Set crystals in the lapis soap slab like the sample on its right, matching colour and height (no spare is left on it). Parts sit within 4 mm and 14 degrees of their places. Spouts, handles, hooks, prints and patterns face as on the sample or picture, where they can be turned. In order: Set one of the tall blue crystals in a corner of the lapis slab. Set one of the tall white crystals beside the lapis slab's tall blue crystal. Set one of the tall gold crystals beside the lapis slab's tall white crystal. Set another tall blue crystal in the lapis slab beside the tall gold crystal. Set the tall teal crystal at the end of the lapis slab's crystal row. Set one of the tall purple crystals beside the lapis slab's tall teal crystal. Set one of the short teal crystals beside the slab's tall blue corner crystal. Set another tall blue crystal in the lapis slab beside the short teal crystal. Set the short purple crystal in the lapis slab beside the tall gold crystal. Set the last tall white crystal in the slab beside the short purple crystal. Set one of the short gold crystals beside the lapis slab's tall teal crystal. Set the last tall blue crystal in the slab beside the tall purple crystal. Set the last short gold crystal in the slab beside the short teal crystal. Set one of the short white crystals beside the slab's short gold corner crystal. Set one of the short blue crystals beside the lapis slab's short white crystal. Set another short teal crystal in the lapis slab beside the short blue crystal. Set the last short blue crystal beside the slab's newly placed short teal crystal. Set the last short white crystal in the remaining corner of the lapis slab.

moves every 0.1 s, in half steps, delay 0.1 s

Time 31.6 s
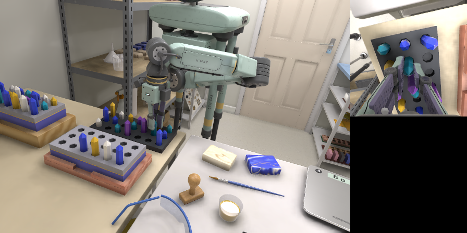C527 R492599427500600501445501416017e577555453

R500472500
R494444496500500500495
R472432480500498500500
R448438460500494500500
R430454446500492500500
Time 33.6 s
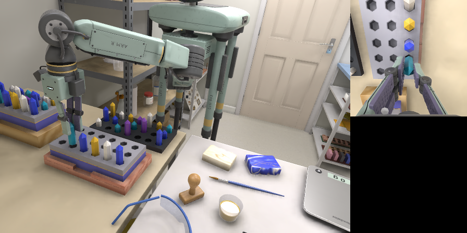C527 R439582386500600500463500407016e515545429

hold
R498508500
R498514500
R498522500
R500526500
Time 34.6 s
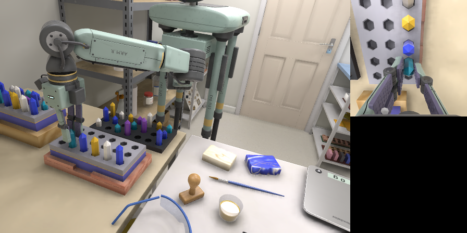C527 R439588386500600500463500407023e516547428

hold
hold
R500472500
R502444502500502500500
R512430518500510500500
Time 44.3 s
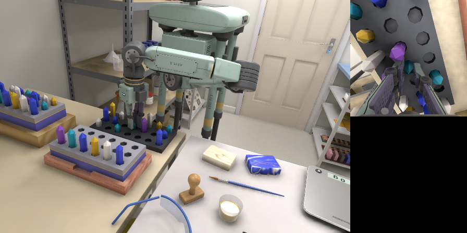C527 R474604434500600500431500428016e563556440

R500412488500496500500
R502410474500490500500
R504436440500486500500
R506468408500482500500
R506490390500480500500
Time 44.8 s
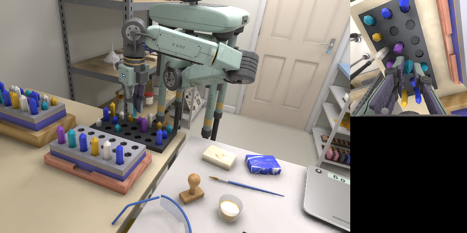C527 R474586428500600500435500424016e560548442

R508496384500480500500
R508502384498480498500
R508506384498480498500
R508508384498480500500
R508510388496480500500
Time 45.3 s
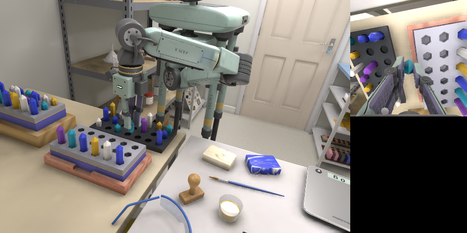C527 R476585400500600502449502414016e554549437

R506514410496482500500
R502514440496484500500
R502510468498488500500
hold
R500500498
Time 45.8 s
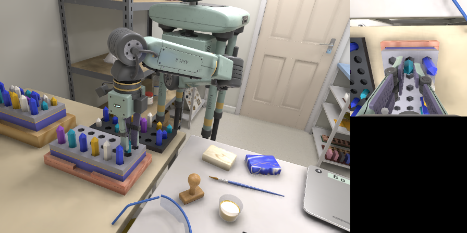C527 R477588381500600501462501407016e547551433

hold
R500502500
R500508500
R500514500
R498522500500498500500
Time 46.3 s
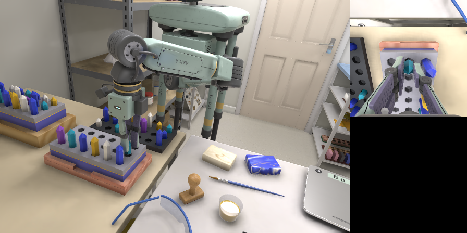C527 R477589380500600500463500407016e547552433

R500526500
R500520500
R500510500500500500510
R500504500500500500504
hold
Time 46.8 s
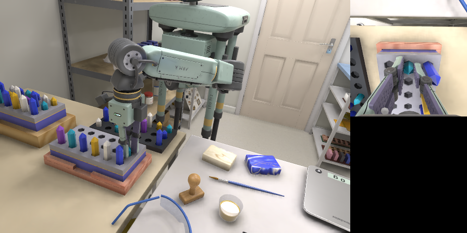C527 R477593380500600500464500407021e548554432

hold
hold
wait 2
R500468500
R504440506
R520440536500496500500
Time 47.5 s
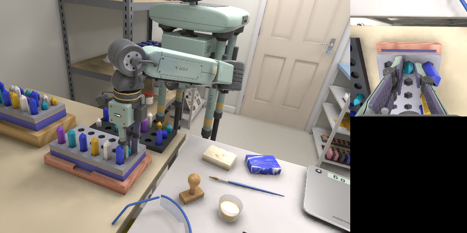C527 R477591380500600501464501407021e547553432

R542466570500492500504
R558488592500490500500e584482556
R560506596500490500500
R562520600500490500500
R556528594502490500500
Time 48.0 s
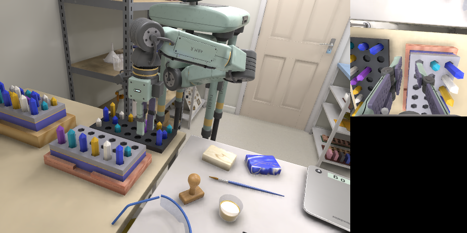C527 R487583397500600499469499405025e561547443

R544532574502490500500
R528530546502490500500
R514520522
R504508508
hold
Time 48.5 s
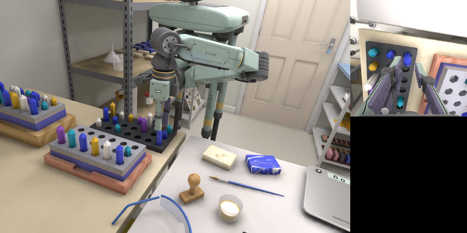C527 R497590413500600499477499403025e575550454

hold
R500526500502504500500
R500548500502510500500
R500548500
R500530500500504500488
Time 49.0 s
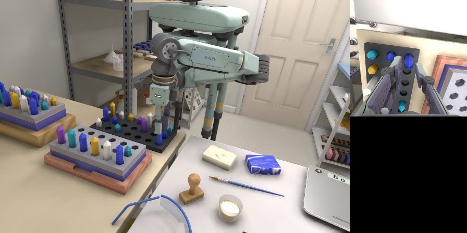C527 R497595413500600501474501403025e576553453

R500514500
R500506500
R500502500
hold
hold
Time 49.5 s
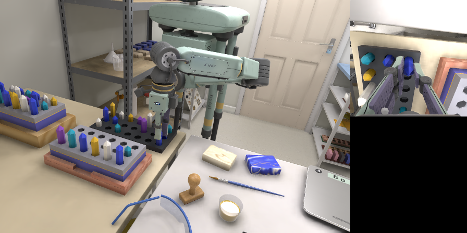C527 R497599413500600500472500404017e576555453

R500502500500500500495
hold
hold
R500474500
R496448496
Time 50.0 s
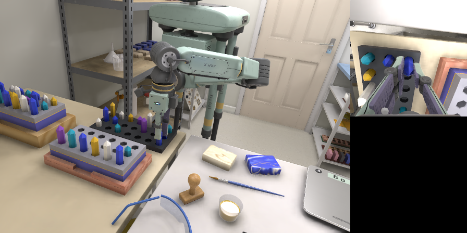C527 R497599413500600500472500404016e576555453

R478434478500502500500
R460438458500504498500
R444450442500506498500
R438464438498506500500
R434474434498506502500
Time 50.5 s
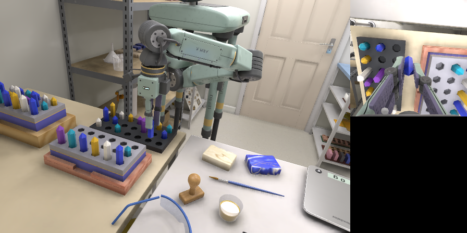C527 R489584404501600501470501405016e566548447

R432480430498506500500
R432488428498506500500
R432496432498506500500
R448506446498506500500
R466514464
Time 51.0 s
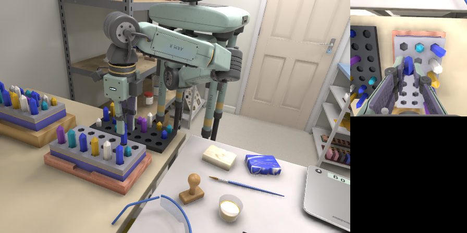C527 R472580387501600501465501406016e545546435

R484512482
R494506494498502502500
hold
hold
R500506500
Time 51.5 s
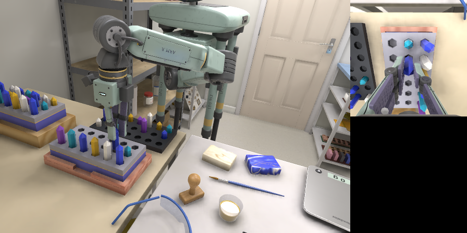C527 R469582384500600500463500407016e540547432

R502514500500498500500
R502524500
R500526500
R500520500
R500512500500500500510
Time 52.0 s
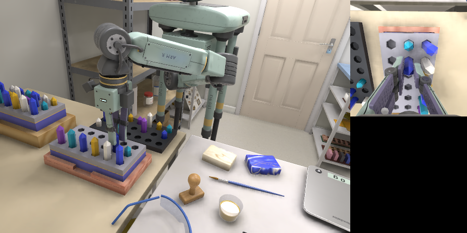C527 R469587384500600500464500407016e541549432

R500504500500500500508
hold
hold
hold
hold
R500472500
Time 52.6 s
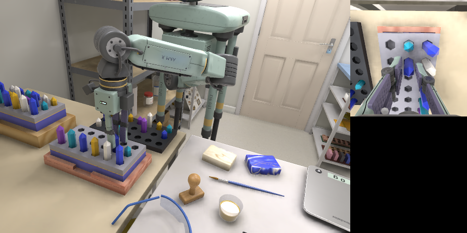C527 R469588384500600500464500407025e542550431

R502444504500502500500
R504430530500508500500
R508440558500514500500
R512466582500518500500
R516490596500518500500
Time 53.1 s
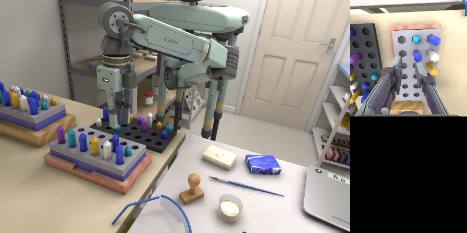C527 R470575392500600500457500410025e542544434

R516508602502518500500
R516516604502518500500e550500526
R516524600502518500500
R516530602502518498500
R516534600502518500500
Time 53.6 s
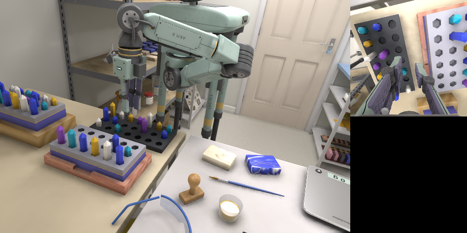C527 R474578417500600499443499418025e555544441

R514538598502518500500
R514544596504520500500
R514548588504518500500
R510548564502516500500
R506542542502512500500
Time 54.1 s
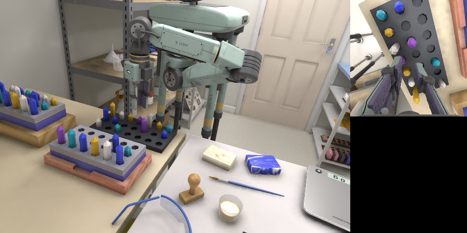C527 R477588441500600499431500428025e564549445

R502524518
R502510506502502500500
hold
R500500500
R498504500
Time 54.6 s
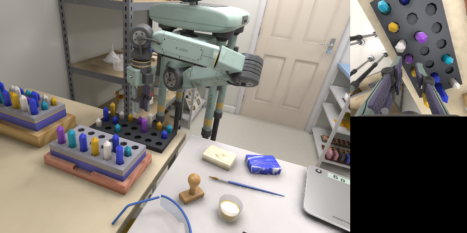C527 R478593444500600500428500431025e566552444

R500532500500502500500
R500560500e508522496
R500560500500502500500
R500538500500500500488
R500518500
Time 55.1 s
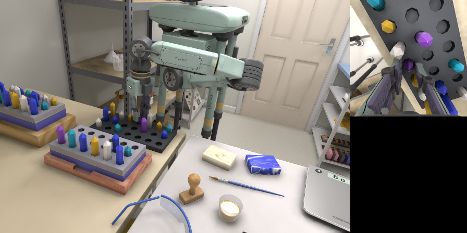C527 R478603444500600500427501432025e567555443

R500508500
hold
R500502500
hold
R500502500500502500495
hold
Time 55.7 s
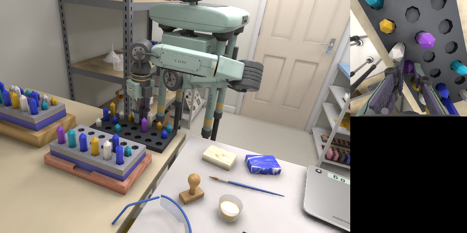C527 R478604444500600500427500431017e567556443

R500502500500500500500
R500498500
R500474500
R500444498
R498420492500496500500
R494412480500492500500
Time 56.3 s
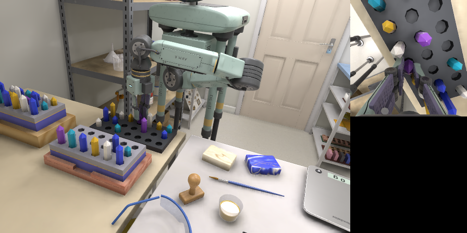C527 R478599444500600500427500432016e566554444

R484428450500486500500
R476452422500484500500
R470476406500482500500
R468488402500482500500
R468498398498480500500e454488478
